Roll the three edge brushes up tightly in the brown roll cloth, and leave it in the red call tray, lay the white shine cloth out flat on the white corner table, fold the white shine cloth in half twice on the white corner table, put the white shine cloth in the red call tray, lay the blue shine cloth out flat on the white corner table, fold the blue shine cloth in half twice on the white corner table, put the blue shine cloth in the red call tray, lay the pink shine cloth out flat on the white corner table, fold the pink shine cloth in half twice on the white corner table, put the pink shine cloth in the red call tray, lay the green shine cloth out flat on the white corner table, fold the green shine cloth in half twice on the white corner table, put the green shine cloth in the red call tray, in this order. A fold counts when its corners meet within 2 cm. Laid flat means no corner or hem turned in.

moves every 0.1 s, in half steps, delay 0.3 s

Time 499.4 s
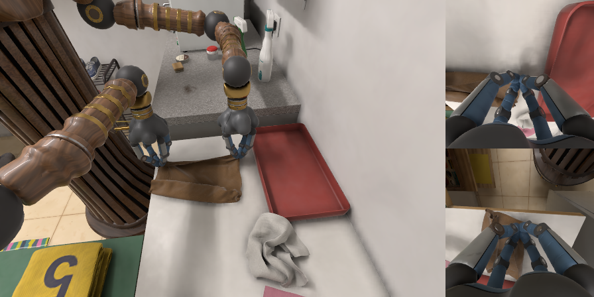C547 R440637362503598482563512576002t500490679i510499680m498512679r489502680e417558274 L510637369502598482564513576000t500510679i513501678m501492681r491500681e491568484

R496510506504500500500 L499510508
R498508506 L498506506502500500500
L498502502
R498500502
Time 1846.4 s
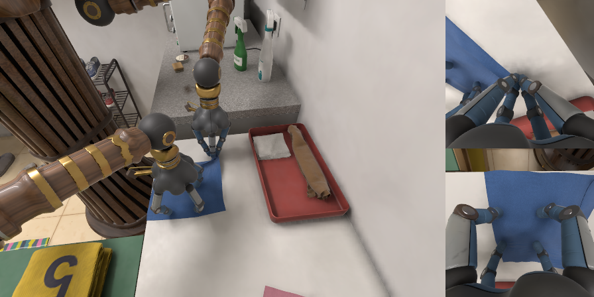C547 R464643329500600500563500577100t500440678i560500679m500560679r440500679e393551256 L487639374498599483490517598000t500508682i511500683m502491683r488501684e493529482

L506500498506500498500i462500474
L502500500t500484491i473500482m498528483r530499482
Rm500500501r499501500 Lt500498495i493500492m498506492r509499491
Lt500510497i511500498m498493496r493499496
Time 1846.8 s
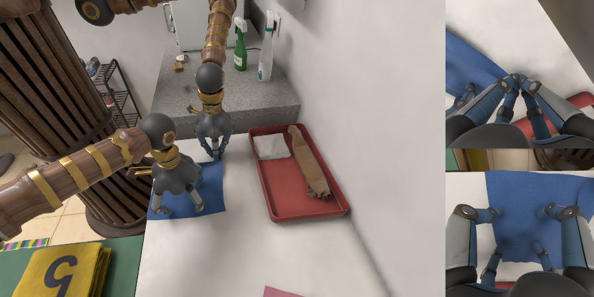C547 R464643329500600500563500577100t500440678i560500679m500560679r440500679e393551256 L489640373499600490490509599000t500508682i511500683m502491683r488501684e493528475

Lt500511497i513500499m498489496r486498498
Lt500510499i508500498m498486497r488498496
Lr494499497
Rm501500500 Lm500496500r500500498
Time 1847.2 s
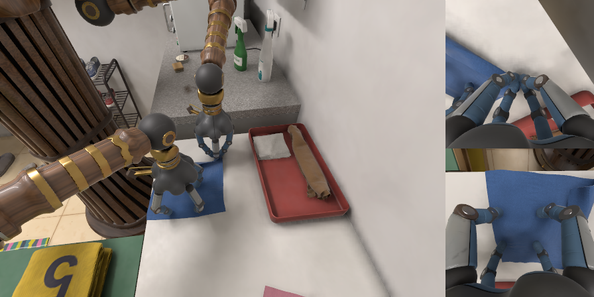C547 R464643329500600500563500577100t500440678i560500679m500560679r440500679e392552256 L490640373500600491490509599009t500515679i518500681m501487679r483501681e493528475

Rr499501501 Lm500501501r502500500
Lr502500501
hold
hold
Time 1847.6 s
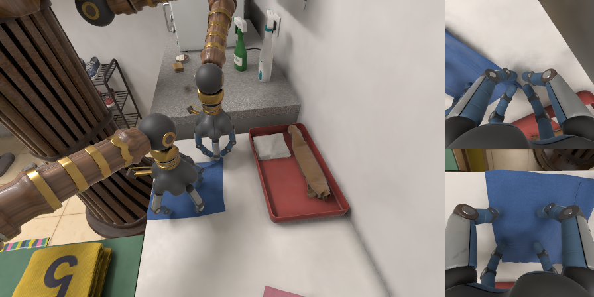C547 R464643329500600500564500577100t500440678i560500679m500560679r440500678e392552256 L490640373500600491490509599023t500520679i521500679m500477679r477500679e493528475

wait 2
L498498502t500503500i502500500m500498500r498500500
L498490502t500504500i504500500m500496500r497500500
L498480502r497500500e498488498
Rm500500501 L498470504e496480500
L496464504e496480504
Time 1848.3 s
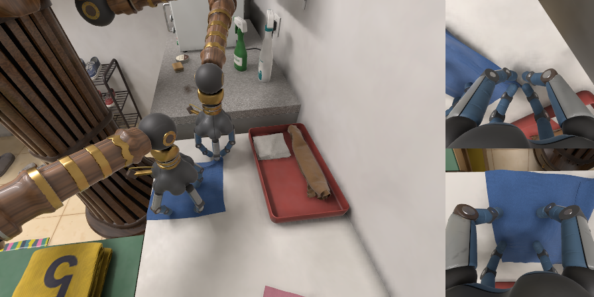C547 R464643329500600500564500577100t500440678i560500679m500560679r440500679e393552256 L489640373500600491490509599024t500522679i522500679m500478679r478500679e493527475

L496468506
L496474504t500502500i502500500m500498500r498500500
L494486502502502500500t500508500i507500500m500493500r492500500
Rr499501501 L494494502t500513500i512500500m500487500r487500500
